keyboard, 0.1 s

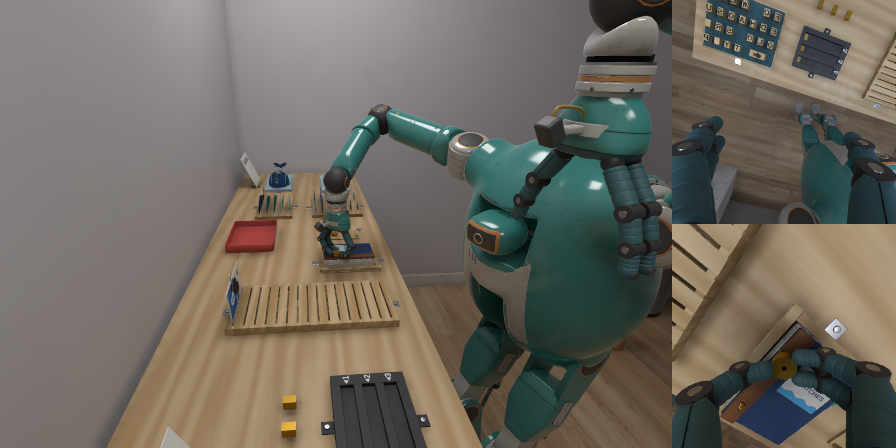R 5 534 992, 1 100 1, -75 0 66, 17, tips 0 -19 130, 12 16 130, -12 14 131. L 266 174 380, 0 100 0, -34 0 94, 126, tips 0 75 145, 12 -74 147, -12 -74 147. Base. Camera 580, 0 40 92, 100 0 0

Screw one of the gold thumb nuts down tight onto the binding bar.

R> f1 e12 x15
